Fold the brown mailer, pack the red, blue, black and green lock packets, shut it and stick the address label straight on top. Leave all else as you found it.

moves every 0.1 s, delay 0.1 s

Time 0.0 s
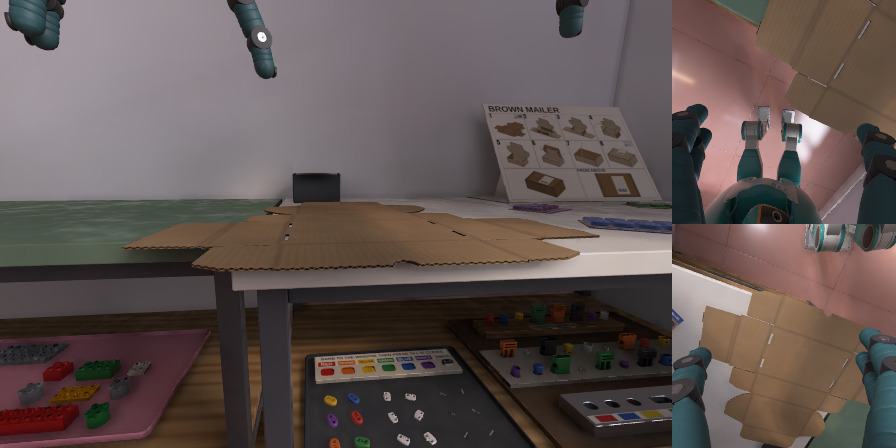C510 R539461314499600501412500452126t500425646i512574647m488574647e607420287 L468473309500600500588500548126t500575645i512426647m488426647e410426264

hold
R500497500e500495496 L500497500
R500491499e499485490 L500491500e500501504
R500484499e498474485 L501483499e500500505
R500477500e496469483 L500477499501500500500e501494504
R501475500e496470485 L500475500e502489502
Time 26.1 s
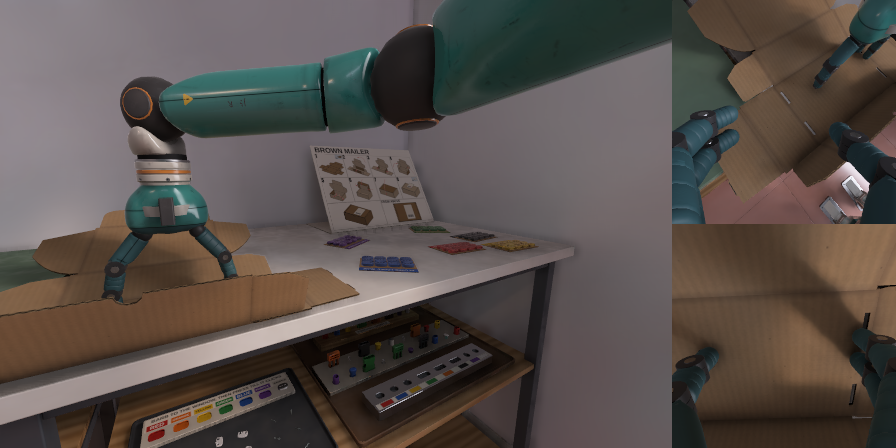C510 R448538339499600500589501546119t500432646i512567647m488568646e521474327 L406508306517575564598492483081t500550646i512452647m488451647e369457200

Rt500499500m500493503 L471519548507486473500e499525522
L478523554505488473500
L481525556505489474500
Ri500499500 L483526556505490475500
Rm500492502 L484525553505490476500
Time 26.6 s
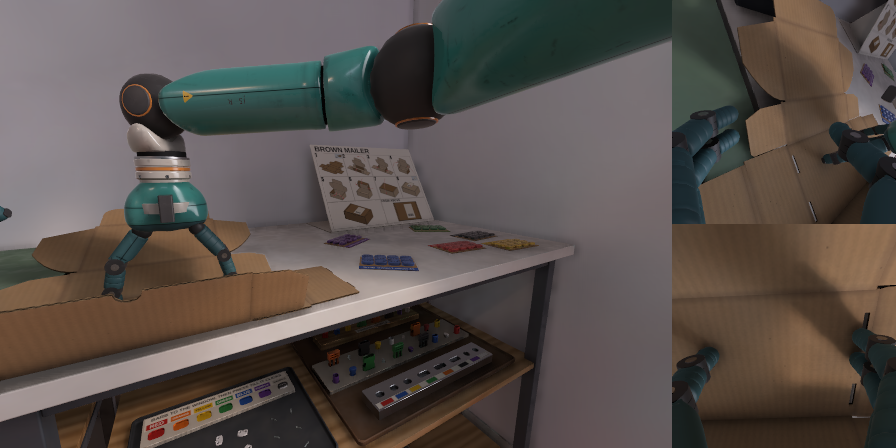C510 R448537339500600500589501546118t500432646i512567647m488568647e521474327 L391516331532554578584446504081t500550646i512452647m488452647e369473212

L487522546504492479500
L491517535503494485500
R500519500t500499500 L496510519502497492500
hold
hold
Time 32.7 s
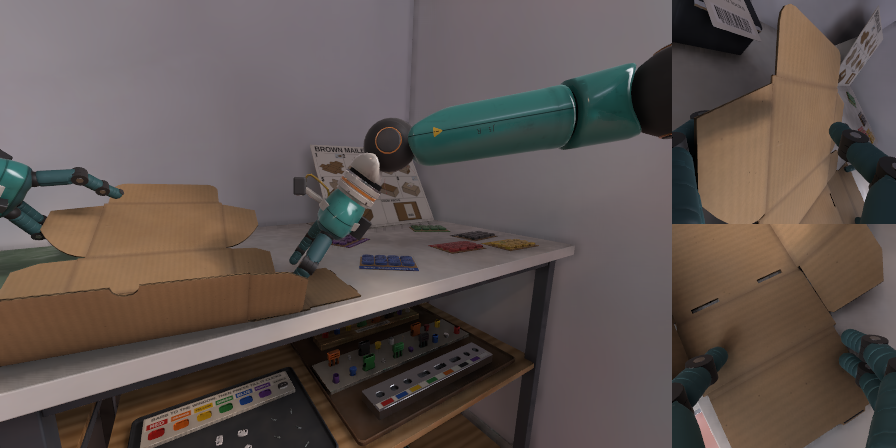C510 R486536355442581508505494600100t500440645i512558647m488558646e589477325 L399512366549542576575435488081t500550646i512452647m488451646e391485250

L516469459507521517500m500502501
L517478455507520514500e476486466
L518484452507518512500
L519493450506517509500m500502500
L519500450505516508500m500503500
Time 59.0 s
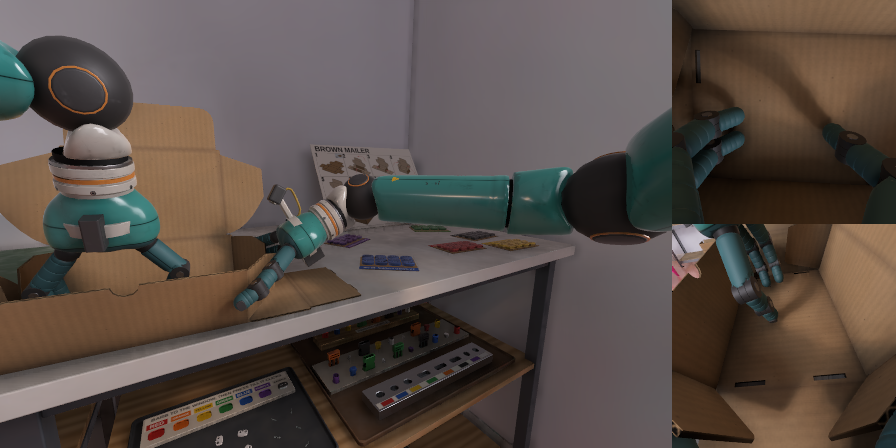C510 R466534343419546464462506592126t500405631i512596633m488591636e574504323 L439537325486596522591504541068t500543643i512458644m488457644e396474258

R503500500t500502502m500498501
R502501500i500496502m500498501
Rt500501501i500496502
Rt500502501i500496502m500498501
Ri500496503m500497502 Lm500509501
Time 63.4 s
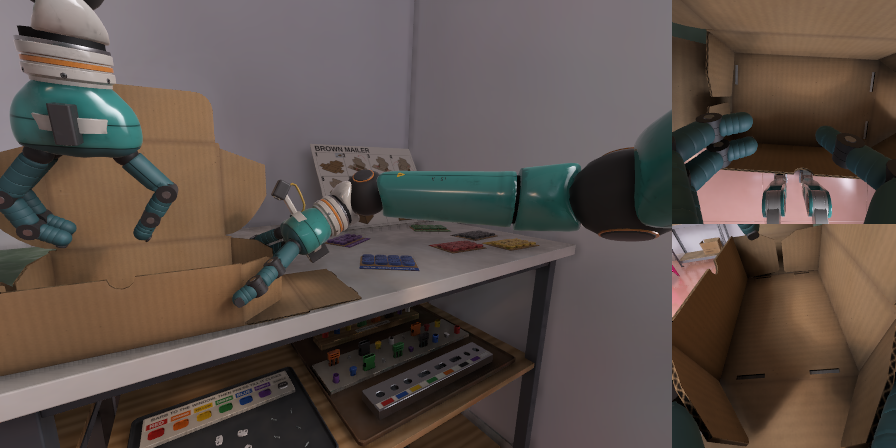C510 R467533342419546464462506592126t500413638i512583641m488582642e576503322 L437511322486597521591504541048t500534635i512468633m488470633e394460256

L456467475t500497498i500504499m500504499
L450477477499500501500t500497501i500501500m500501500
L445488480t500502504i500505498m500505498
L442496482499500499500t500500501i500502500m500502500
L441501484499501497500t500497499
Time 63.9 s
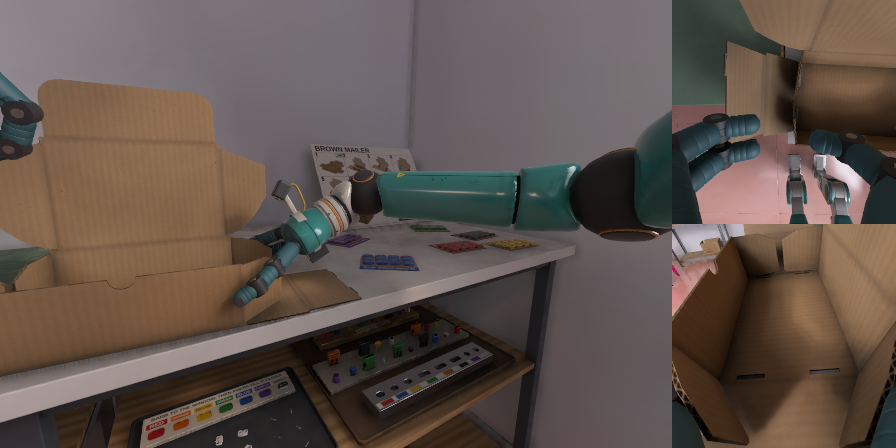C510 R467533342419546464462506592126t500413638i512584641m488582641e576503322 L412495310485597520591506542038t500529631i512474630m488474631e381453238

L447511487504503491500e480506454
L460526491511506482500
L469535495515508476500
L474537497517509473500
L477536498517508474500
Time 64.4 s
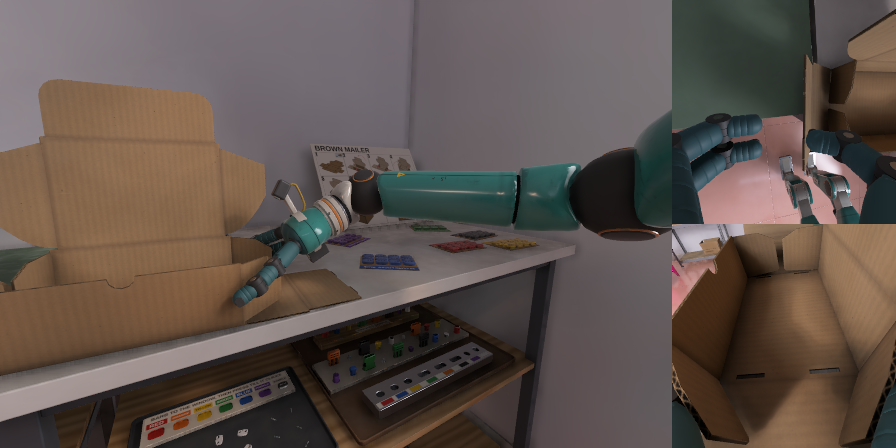C510 R467533342419546464462506592126t500413638i512584641m488582641e576503322 L388504304511594533592478533034t500526630i512475631m488475631e370459212

L478534498516507476500
L484525498512505482500
L493512499506503492500
hold
hold
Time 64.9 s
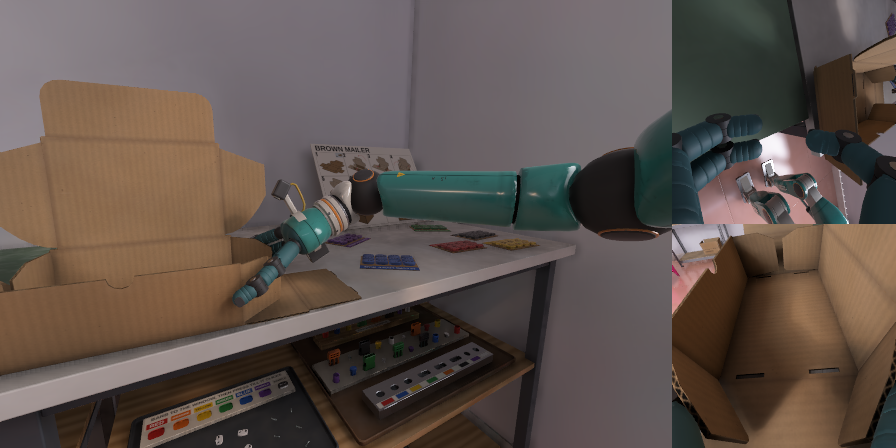C510 R467533342419546464462506592126t500413638i512584641m488582641e576503322 L379518303546573550579441514034t500526630i512475631m488475631e369472202

L501500500500500500500
hold
hold
L508513507502504494500
L516525513505507489500
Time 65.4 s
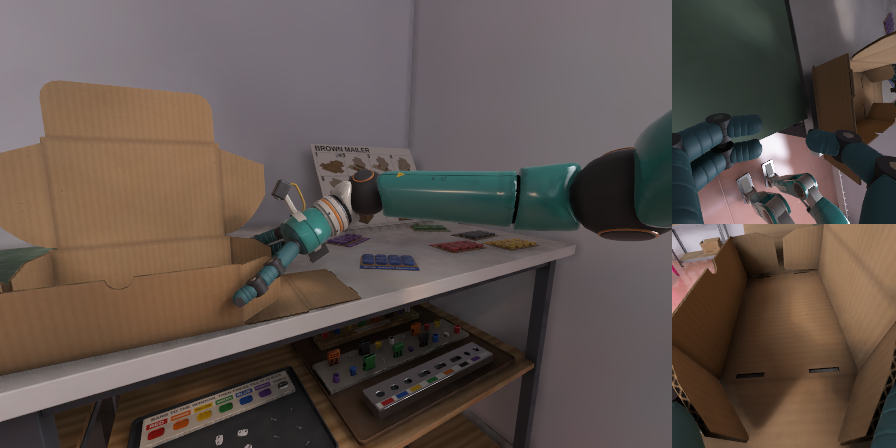C510 R467533342419546464462506592126t500413638i512584641m488582641e576503322 L379518304548572550579440513034t500526630i512475631m488475631e368472202

L520530513
L521523510502501498500
L525504511502499502500
R500500500 L527484513503498505500
L529474514504498507500e498482502
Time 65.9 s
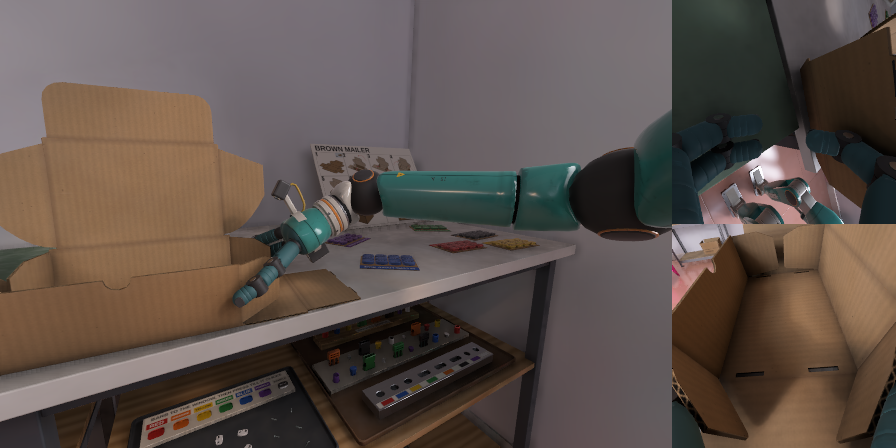C510 R467533342419546464462506592126t500413638i512584641m488582641e576503322 L392527311555566551575434505034t500526630i512475631m488475631e370481207

L530475514504498507500e499481505
L533484516503497508500
L537492518502496511500
L538498518501494513500
L534499517500493514500
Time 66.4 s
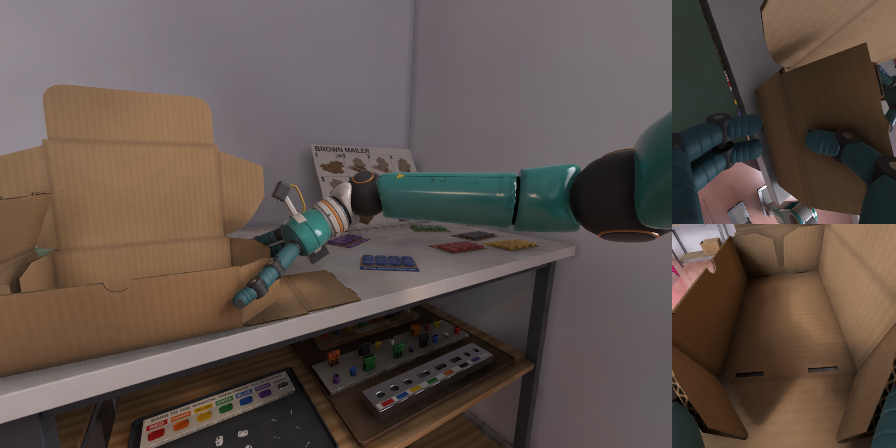C510 R467533342419546464462506592126t500413638i512584640m488582641e576503322 L410519320539571558585448506034t500526630i512475631m488475631e370473212

L523502511499491517500
L511505506497488520500t500501500
L503507503496486521500t500502500
L500509503496485521500
L499515504496486522500t500502501
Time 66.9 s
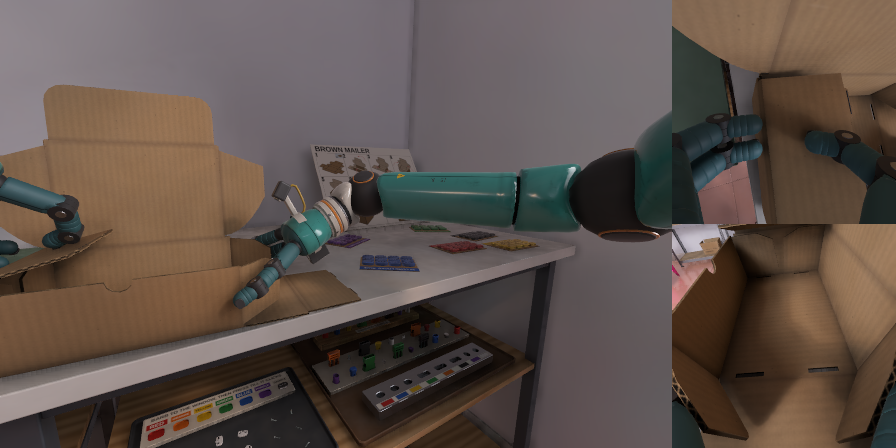C510 R467533342419546464462506592126t500413638i512584640m488583641e576503322 L418520324501581559595480526033t500525628i512475631m488475631e374468227

L498520505496488522500t500502502
L498524506498492518500
L500526506499496514500t500502502
L501527504499499509500t500502502
L501524503499500504500t500498500i500503499m500503499
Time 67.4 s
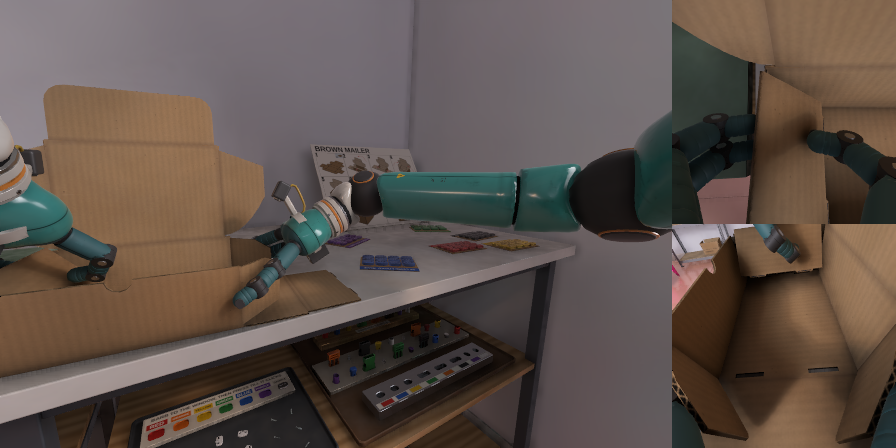C510 R467533342419546464462506592126t500413638i512584640m488583641e576503322 L418530327467577555591511539037t500527629i512473631m488474631e383473243

L500516501t500489496i500510497m500509497
L499509500499500499500t500483492i500515494m500514494
L499505499500500498500t500484492i500516493m500515494
L500504499500500497500t500489495i500514494m500513495
L500503499500500497500t500491497i500513496
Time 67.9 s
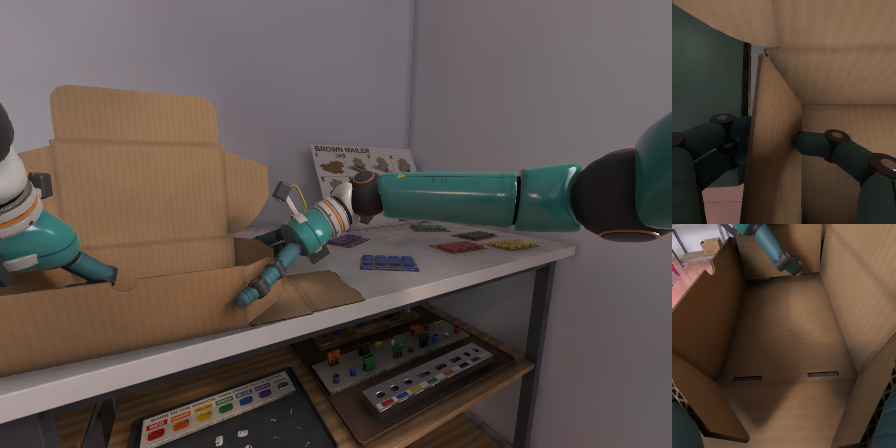C510 R468533342419546463462506592126t500412637i512584640m488582641e576503322 L417535328467576556591511539020t500517626i512479628m488481628e384476244

Rt500501501 Lt500491497m500511497
L500503499500500498500t500490496i500513496m500512496
L499503499500500497500t500489495i500513495m500512496
L499504499500499497500t500488494i500514495m500513496
L500504499500499498500t500488493e499499499
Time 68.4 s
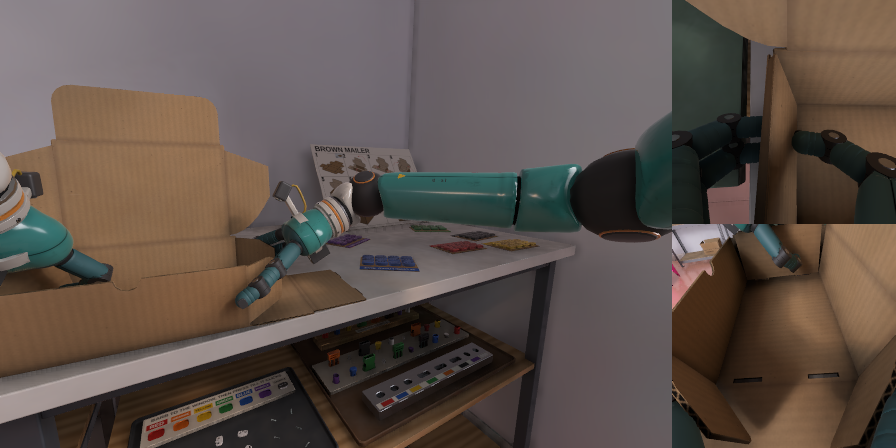C510 R468533342419546464462506592126t500411637i512585640m488582641e576503322 L417534327470577557592506539014t500515627i512483628m488484628e383476242

L500504499500500498500t500488493m500512496
L500504499500500498500i500512495
Ri500499500 L499504499500500498500t500488492
L499504499500500497500
hold
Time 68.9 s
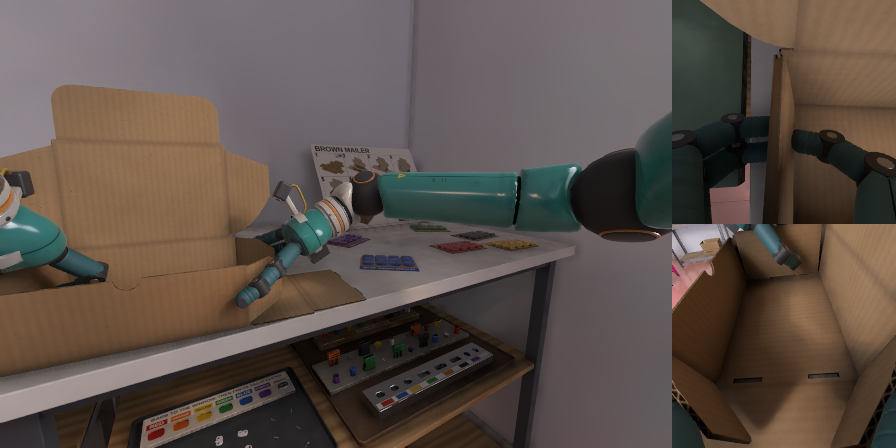C510 R468533342419546464462506592126t500411637i512585640m488583641e576503322 L416534327473577558592502539011t500514628i512486629m488486629e382475240

L499504499500500498500
L499504499500500497500
L499504498t500486490i500512495m500513495
hold
L499504499499499499500
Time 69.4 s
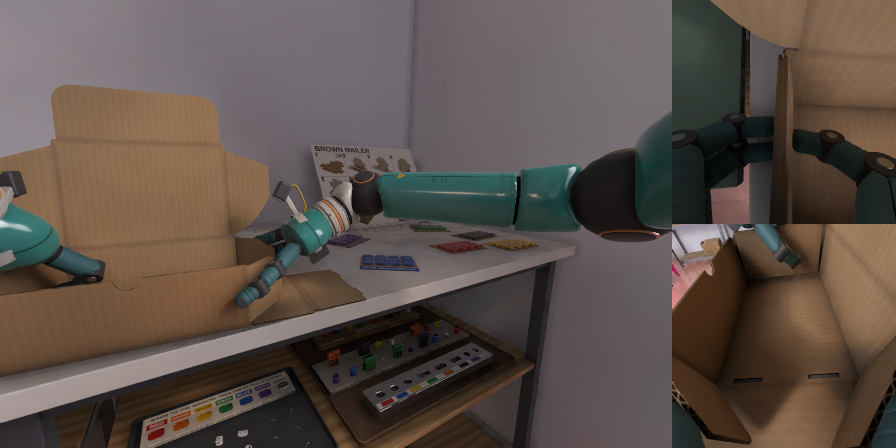C510 R468533342419546463462506592126t500411637i512585640m488583641e576503322 L416534327476577559592499539010t500513628i512487629m488487629e380476238

hold
hold
L499507499499500501500t500488492i500508497m500509497
L499512499498500502500t500490493i500506498m500507498
L499517499497499503500t500492495i500505499m500506499
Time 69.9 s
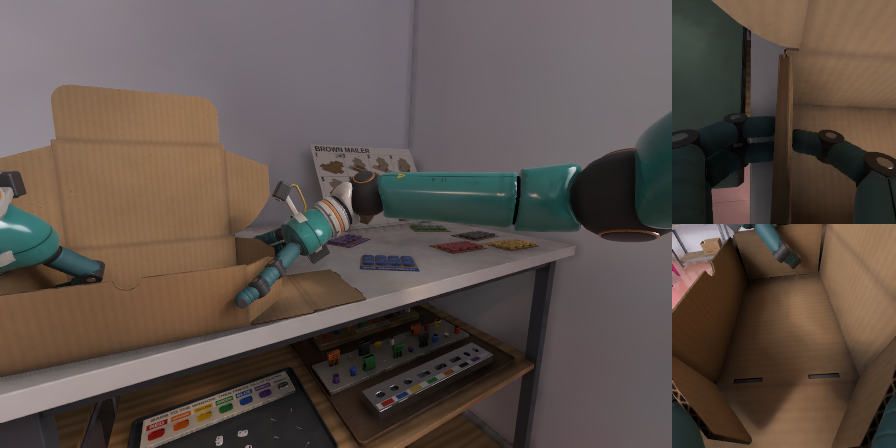C510 R468533342419546463462506592126t500411637i512585640m488583641e576503322 L416534327475577559592499539009t500513628i512487629m488487629e380476239

L499520498497499503500t500495497i500504500m500505499
L499517498498500502500t500498499m500504499
L499518498498500501500t500499501
L499518498t500500501i500503499m500503499
L498518498
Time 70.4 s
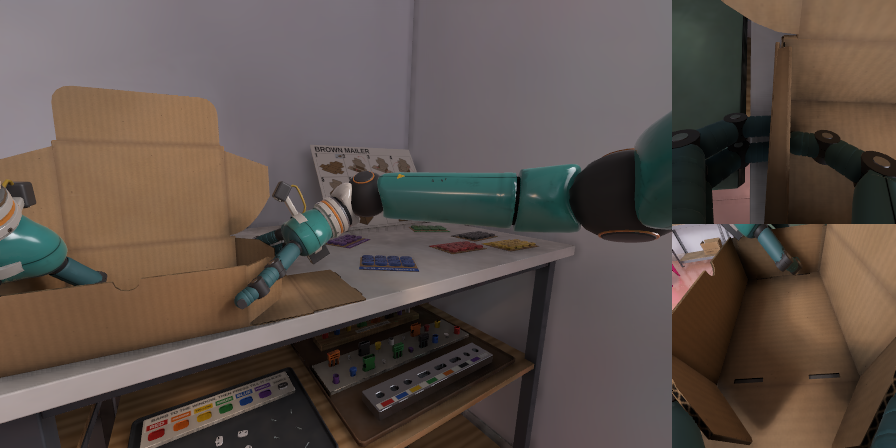C510 R467533342419546463462506592126t500411637i512585639m488583641e576503322 L416537327473578557592504539006t500510626i512487630m488488629e382477241

L498517498
L498518498
L498519499i500503499m500503499
L498519499
L498519498
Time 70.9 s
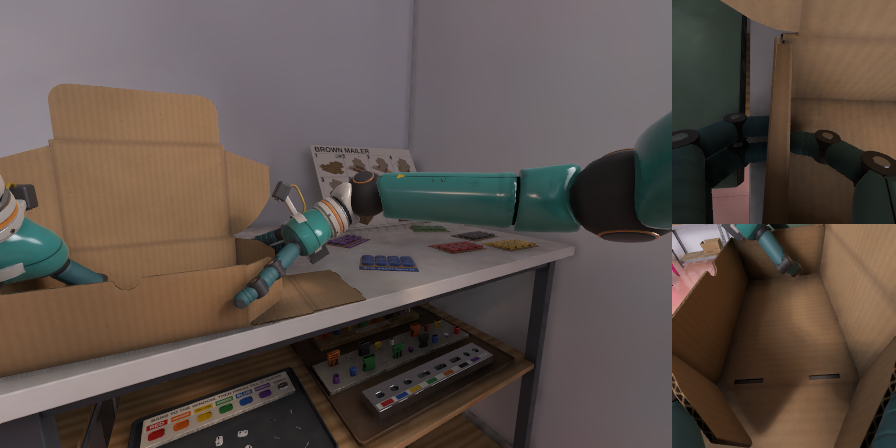C510 R467533342419546464462506592126t500412638i512585640m488583641e576503322 L416538327473579555592504539006t500510627i512487630m488487629e382477241

hold
L497519499
hold
hold
hold
Lt500497499i500505498m500505498
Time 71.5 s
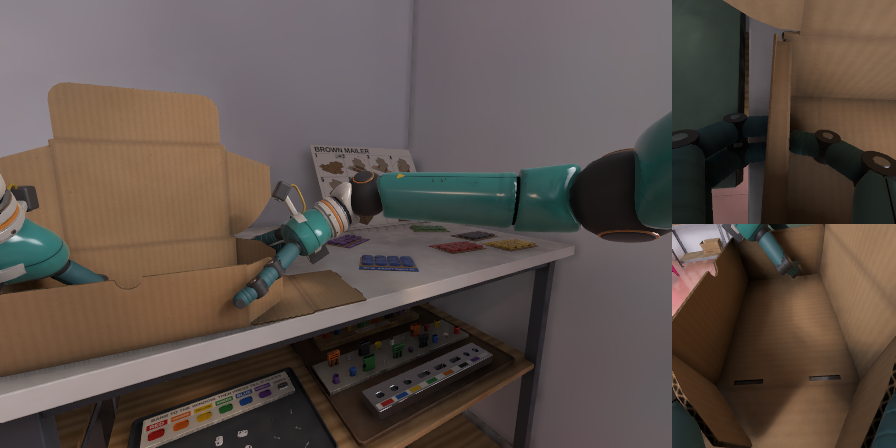C510 R467533342419546464462506592126t500412638i512585640m488583641e576503322 L416538327474579555592503539006t500510627i512487630m488487629e382477241

L497518498t500493496i500508496m500509496
Li500509496
Lt500492496i500510496m500510496
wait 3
Li500510495
Ri500501500
Rt500498499i500502499m500502499
Rt500497498i500503498m500503498
Rt500495496i500504496m500505496
Rt500495496i500505496m500507495
Rt500496496i500506495
Rt500497497i500505497m500504497
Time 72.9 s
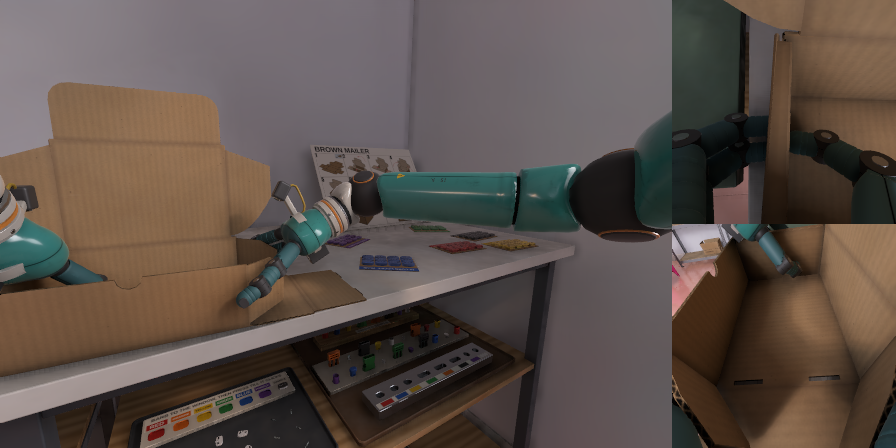C510 R467533342419546464462506592126t500407634i512590636m488588637e576503322 L416538327473579555592503539005t500509627i512487630m488488630e382477241

R505498504i500502499
R516491509i500501500m500502499
R527486514497502499500t500501500i500498501m500498501
R533483517493504497500t500505503i500495503m500496502
R533483517490507495500t500505504i500495503m500495503
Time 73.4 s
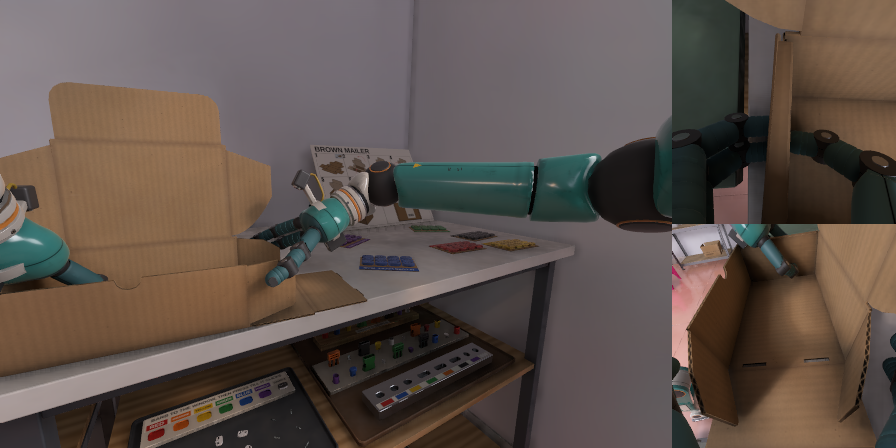C510 R476528346419546464464509593126t500406632i512591635m488590636e581500322 L416538327474579555592503539005t500509627i512488630m488488630e382477241

R530484515487509493500t500497498i500501500m500501499
R522488511488507494500t500501501i500498501m500499501
R509495506493503497500t500499500i500503498m500504498
hold
Rm500503498
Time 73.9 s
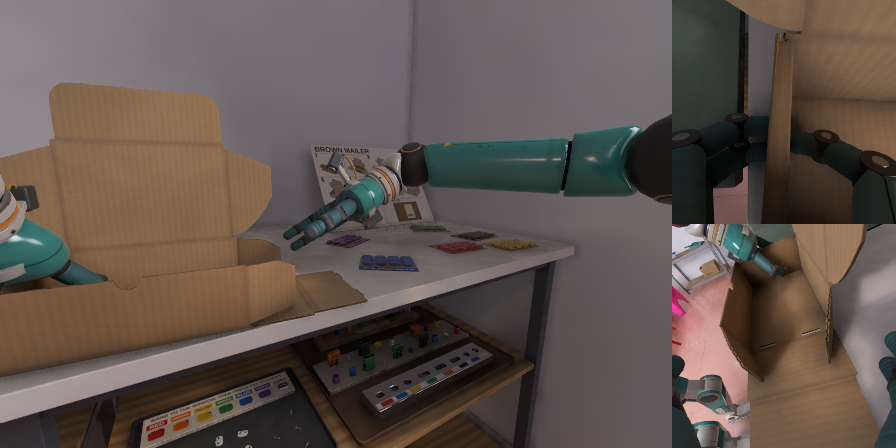C510 R488521351418546465475527593126t500407634i512590636m488590636e589493321 L416538327474579555592503539005t500509627i512488630m488488630e382477241

hold
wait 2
R498502502
hold
R499502502
hold
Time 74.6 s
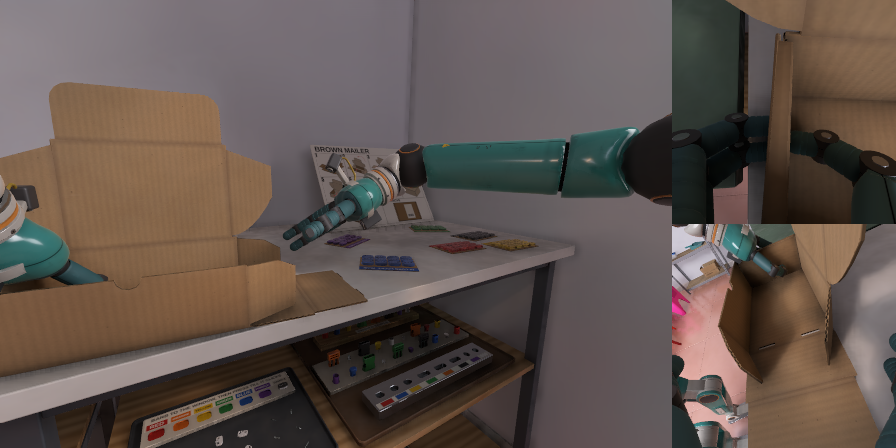C510 R487522352418546465475527593126t500407634i512591635m488592635e588494321 L416538327474579555592503539005t500509627i512488630m488488630e382477241

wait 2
Rt500502502i500498502m500498502
Rt500507506i500493506m500493506
Rt500513509i500487509m500486509
Rt500515510i500485510m500484510
Ri500488507
hold
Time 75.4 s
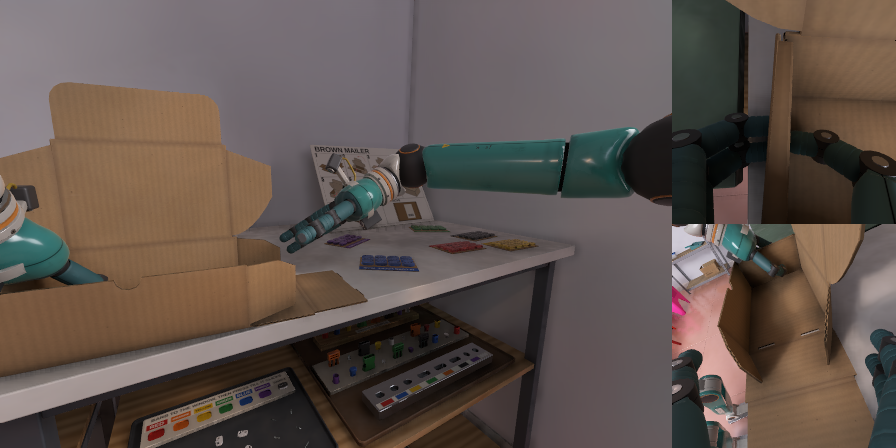C510 R487522352418546465475527593126t500421644i512579644m488578644e588494321 L416538327474579555592503539005t500509627i512488630m488488630e382477241

Rt500503501
hold
R499501502499501499500t500504499i500496500m500496500
R495497510491507496500t500512500i500488500m500488500
R491493520481513491500i500488500m500488500
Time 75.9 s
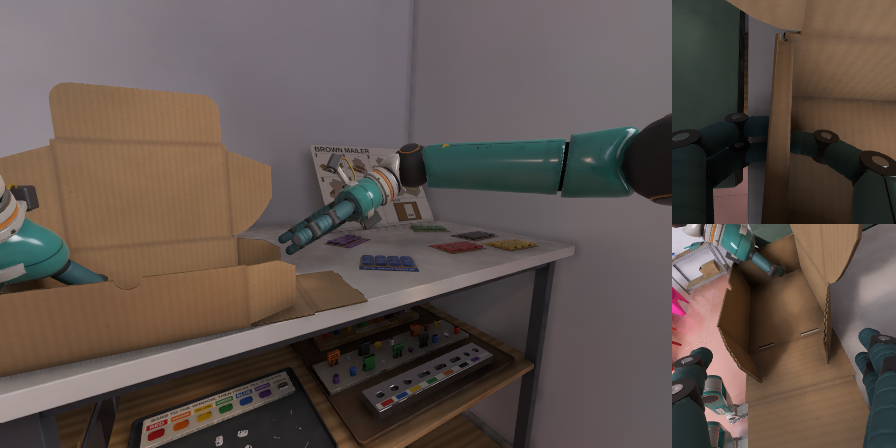C510 R487522352418546465477530593126t500428646i512571647m488571647e588494321 L416538327474579555592503539005t500509627i512488630m488488630e382477241

R489491525477515489500t500510500i500489500m500489500
R487492524477516489500t500500501i500500501m500499500
R481495516480514491500t500508502i500494502m500493502
R474500506485510493500t500500499i500498499m500498500
R472504493491507496500t500501499i500499499e489497505
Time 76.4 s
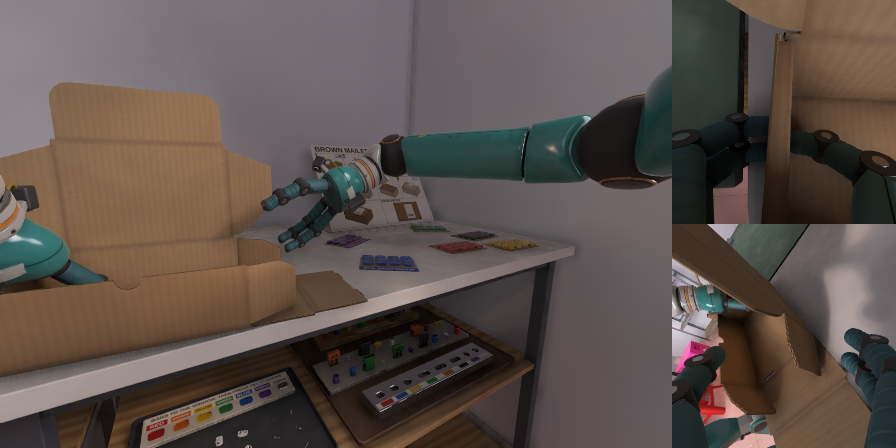C510 R479518362417547468508565575102t500440647i512559648m488558648e579490326 L416538327474579555592503539005t500509627i512488630m488488630e382477241

R476506480495505498500t500499499i500503499m500503499e501499500
R489506471492508498500t500510501i500494501m500493501
R498505465488512497500t500501499i500499499m500500499
R494506464487512498500t500505500i500496500m500496500
R483506466490510499500t500496499i500502499m500502499
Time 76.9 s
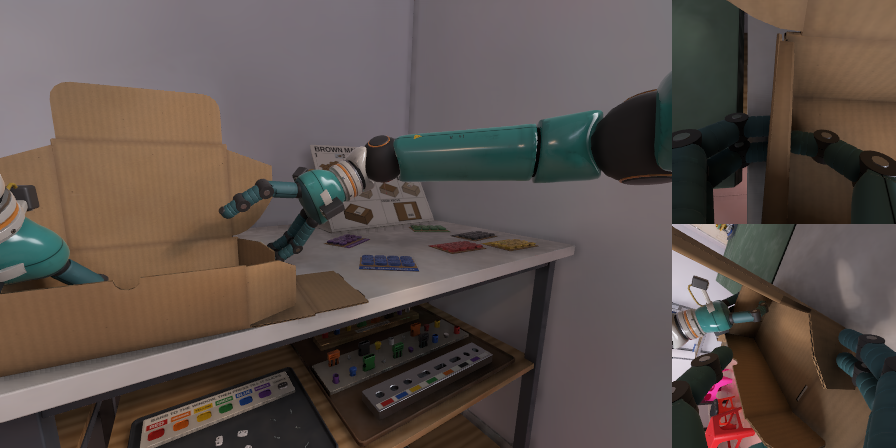C510 R471520349415546474523576560096t500444646i512556647m488557647e582489325 L416538327474579555592503539005t500509627i512488630m488488630e382477241

R474509471500503502500m500501500
R469510476512496506500 L496519498
R468512486518492508500
R470511498519491508500
R480508503512494505500
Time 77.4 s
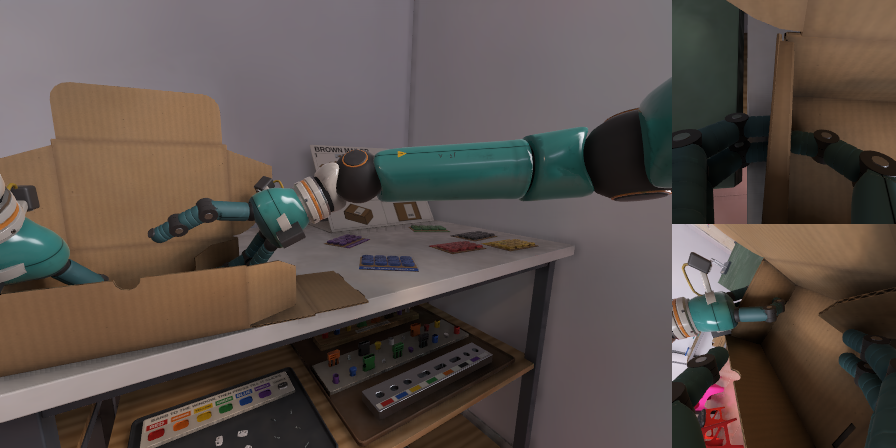C510 R456524336412542479515569571100t500441646i512559646m488558647e579493325 L416538327474579555592503539005t500509627i512488630m488488630e382477241

R494503503503499501500t500505500i500496500m500497500
R514499505491504496500t500506500i500494500m500490500
R530497509481508493500t500509500i500492500m500488500
R542495515480509492500t500509500i500488499m500488499e532481494
R548494517485506493500t500507500i500494500m500495500e534480492
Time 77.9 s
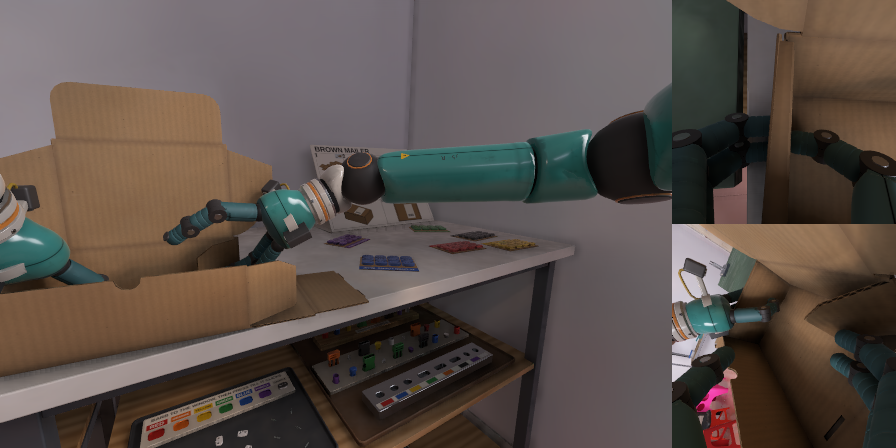C510 R462524339412543478521575562084t500448646i512551646m488548647e580494325 L416538327474579555592503539005t500509627i512488630m488488630e382477241

R548495507498498499500t500506499i500494499m500496499e535488487
R545499494513489505500t500497500i500496501m500496499
R538501484522484508500t500506500i500489499m500490498
R532503480525483510500t500502500i500499500m500500499
R529503479526483511500t500506500i500497499m500498500
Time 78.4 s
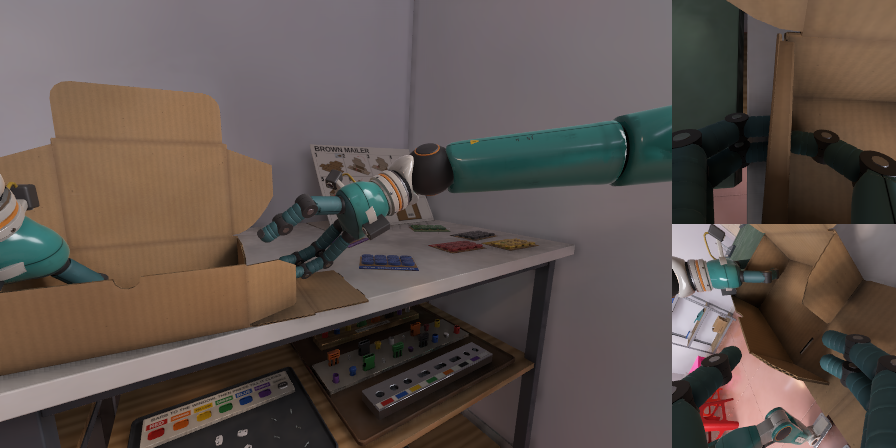C510 R487522337414543473509565575067t500455646i512539646m488538645e599487317 L416538327474579555592503539005t500509627i512488630m488488630e382477241

R529504478526484511500t500500499i500504500m500505501
R528504471522486510500
R526506464518488508500m500503500
R506506465511492505500
R482506472e496503503
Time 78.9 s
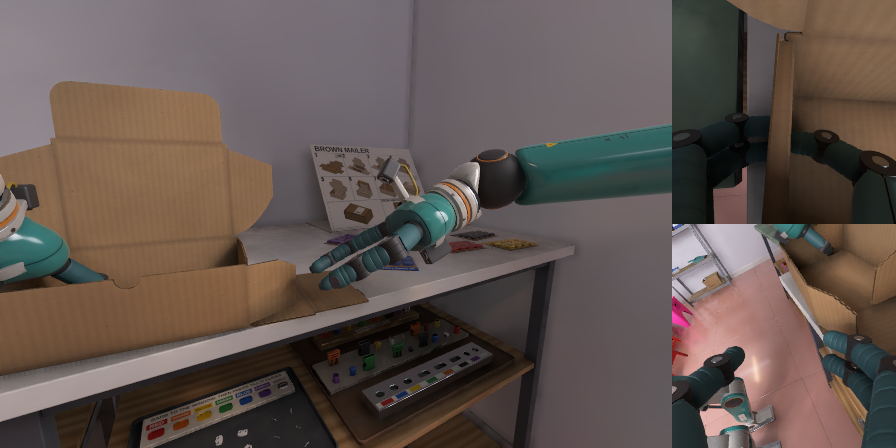C510 R502524320414542469479527594069t500456645i512542646m488543645e614487304 L416538327474579555592503539005t500509627i512488630m488488630e382477241

R472505493498500499500
R473504516496502496500
R473504528493504494500
R472504530491505492500
R467505523491505492500
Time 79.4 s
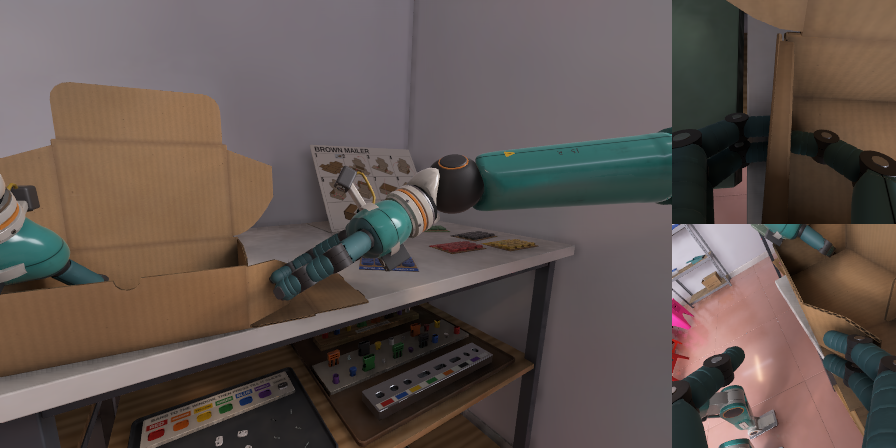C510 R487526323416544468483535592069t500456645i512542646m488543645e606491311 L416538327474579555592503539005t500509627i512488630m488488630e382477241

R463504514491504492500i500503500
R461504501492501492500
R463503489492498493500i500503500
R471502480492496494500e470501514
R480502477493495494500
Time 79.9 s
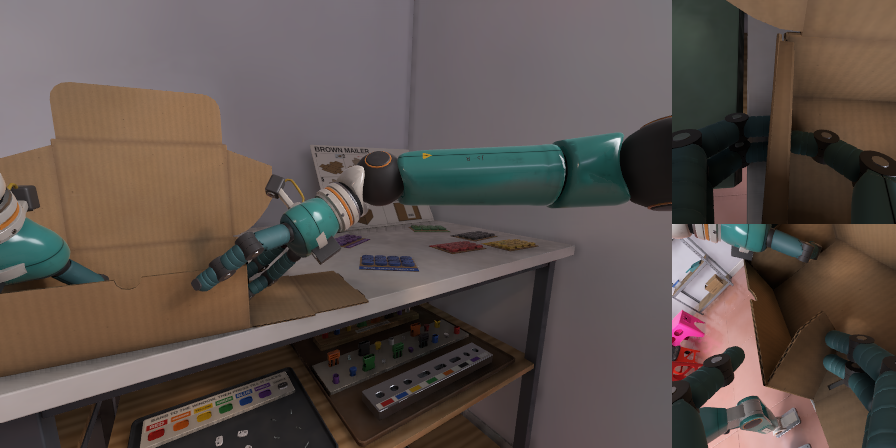C510 R468528324421549462491552585070t500456645i512544645m488543645e586495322 L416538327474579555592503539005t500509627i512488630m488488630e382477241

R489502483496496496500i500499500
R497501496499499499500
R509501514503503503500
R522499529507506506500t500502496i500496495m500499500
R536497535508505506500t500507492i500488485
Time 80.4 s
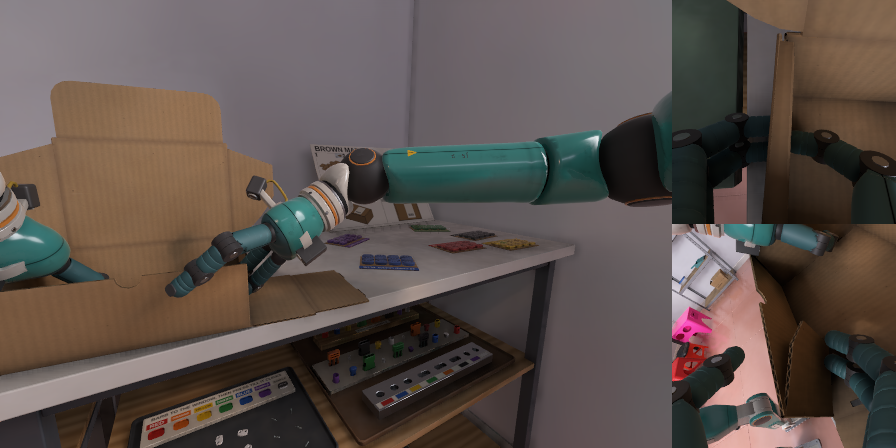C510 R467528322423549460491553584070t500456644i512543645m488544645e582494324 L416538327474579555592503539005t500509627i512488630m488488630e382477241

R544496535507504504500t500511486i500488486
R538497530501507492500t500511489i500491491
R528499526494511479500t500507493i500497497
R519500522492514473500t500503500i500501499m500497499
R514502519492516471500t500500506i500498498m500491498
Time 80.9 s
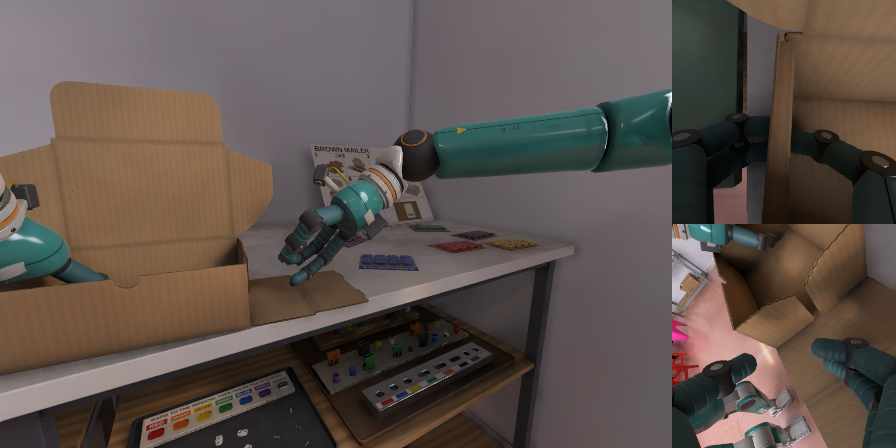C510 R487526338427562473511551586049t500470630i512529631m488543645e596484320 L416538327474579555592503539005t500509627i512488630m488488630e382477241

R513502518493517471500t500493505i500499500m500493491
R512502518494518472500t500497498m500490486
R511502518496520473500t500499495m500492489
R511502518498521474500t500502495m500498494
R511502518501522475500t500502498m500498498
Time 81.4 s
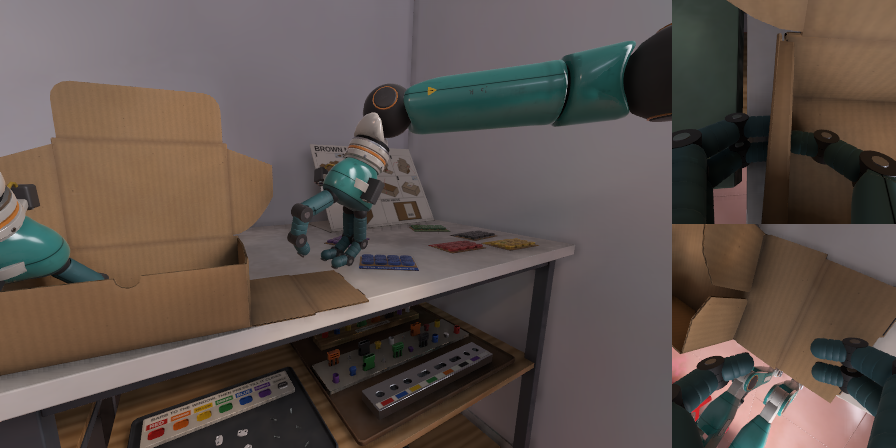C510 R495527347459590484563541566045t500467631i512528630m488529632e588472326 L416538327474579555592503539005t500509627i512488630m488488630e382477241

R511504518502522475500t500503499
R511512516503520479500t500503500e477494508
R510521513503516483500m500499500
R507526508502510490500
R503526504
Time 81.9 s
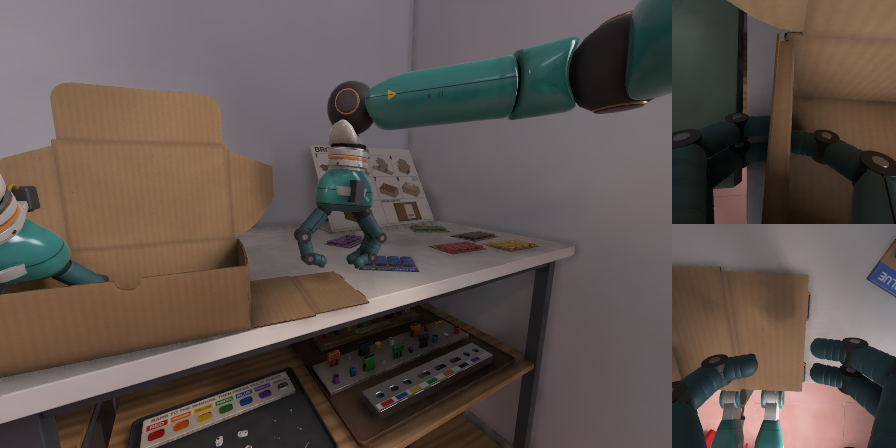C510 R502534355493600496592509539040t500471629i512528630m488528630e576469330 L416538327474579555592503539004t500509627i512488630m488488630e382477241

R501517502
R500507501
hold
R499501501
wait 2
R499502501
R499503501
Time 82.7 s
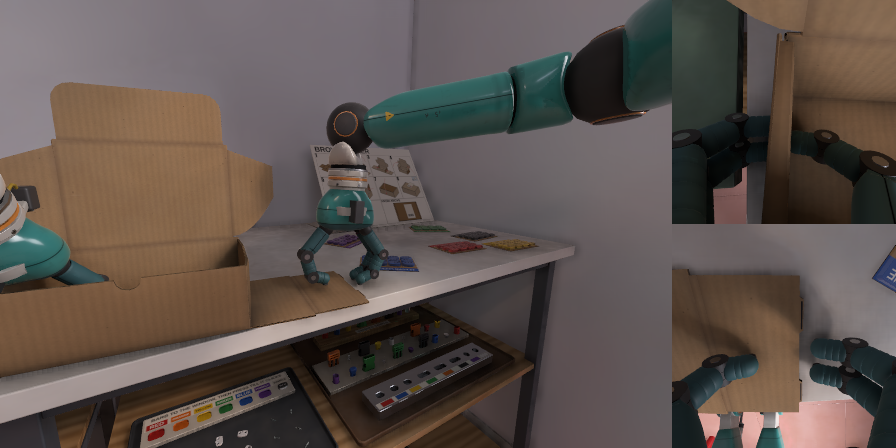C510 R503540355493600496592507537040t500471629i512528630m488528630e575472330 L416538327474579555592503539005t500509627i512488630m488488630e382477241

R498503501
R496502500
R493502498
R491502498
R491503498
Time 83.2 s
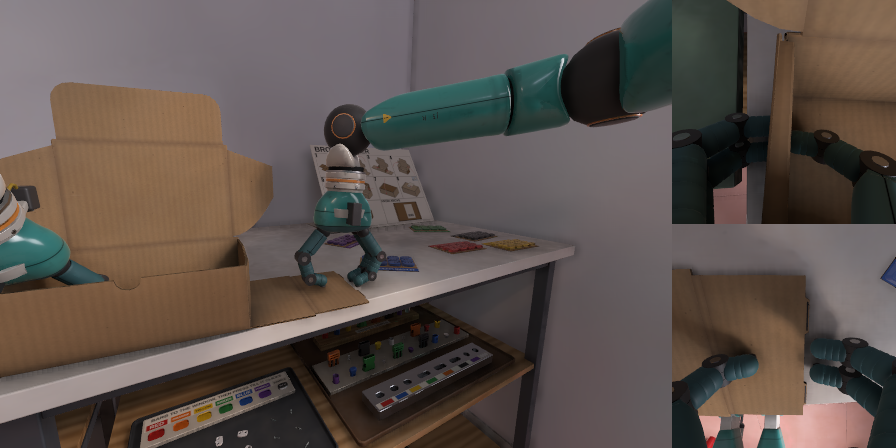C510 R502541355493600496592507537040t500471629i512528630m488528630e574473331 L416538327474579555592503539005t500509627i512488630m488488630e382477241

R492503498
R490503497i500498500
Rm500497500
R493503498i500494500m500495500
Rm500493499
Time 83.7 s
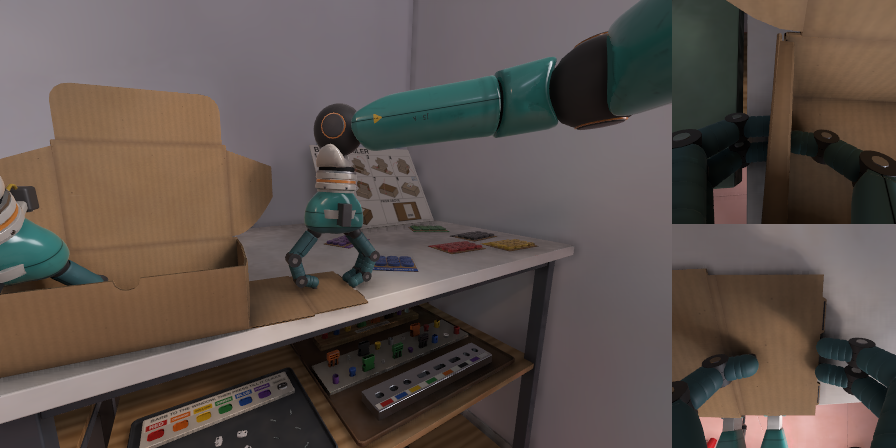C510 R499541354494600497593507537045t500471629i512533631m488533631e572473331 L416538327474579555592503539005t500509627i512488630m488488630e382477241

Ri500491499m500492499
Ri500490499m500491499
R495498497499500503500m500490498
R496492494499500505500i500489498m500489498
R495485494497500509500i500488497
R492480495494500513500m500489497
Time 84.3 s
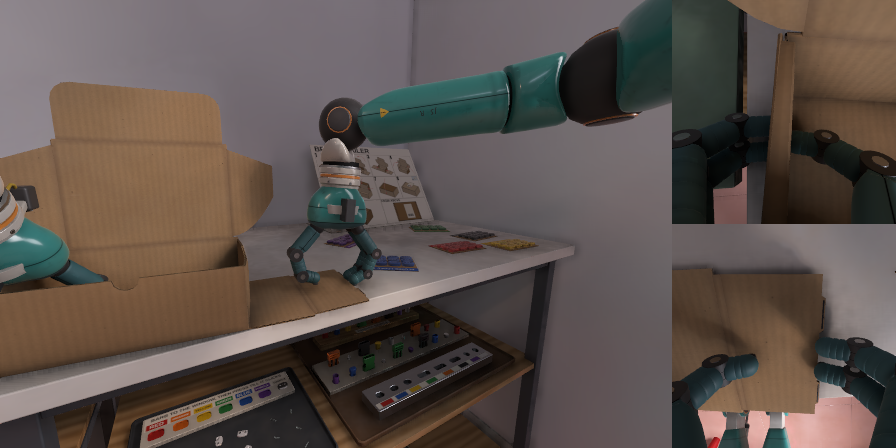C510 R500538353490599496593510536044t500471629i512532632m488532632e574473330 L416538327474579555592503539005t500509627i512488630m488488630e382477241

R488479494493499516500i500488496m500488496
R484480493493499517500i500487496
R481483492493499516500i500487496m500488496
R482488492493499514500t500497500i500491497m500492498
R496496495495499510500i500495500
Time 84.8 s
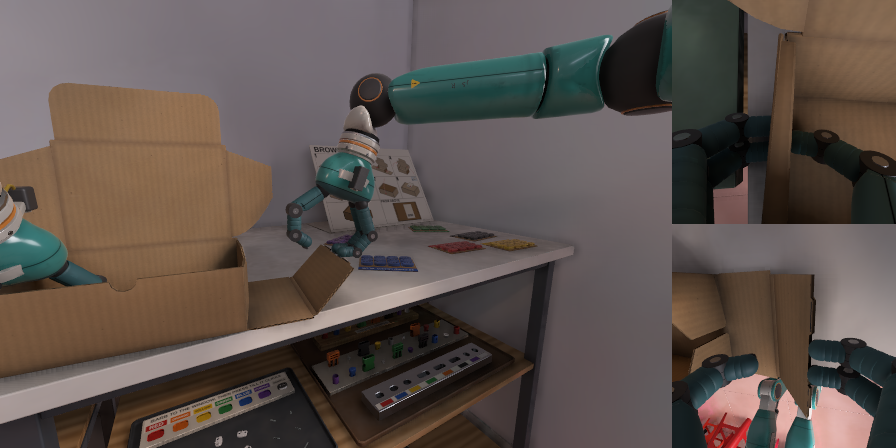C510 R495525351464592487586538534036t500471629i512524627m488523627e583470328 L416538327474579556592503538005t500509627i512488630m488488630e381477241

R515502500498500506500i500500502m500502502
R526510507500500504500i500504503m500505503
R528519511501500502500i500508502m500508502
R517526509501500501500i500508502m500507502
R504527504m500505501
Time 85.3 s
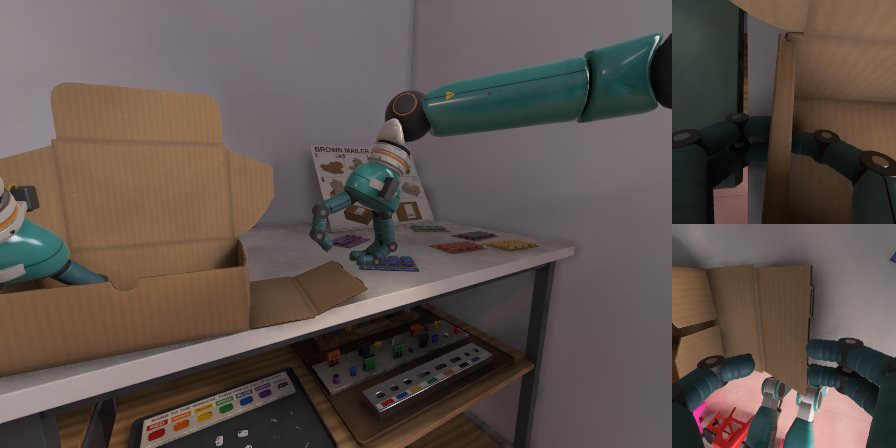C510 R505530353456589486582546534042t500468629i512527630m488527630e592471323 L416538327474579556592503538005t500510627i512488630m488488630e382477241

R492520499
R485509496
R478502492
R472498489
R471487488502500503500e488497506
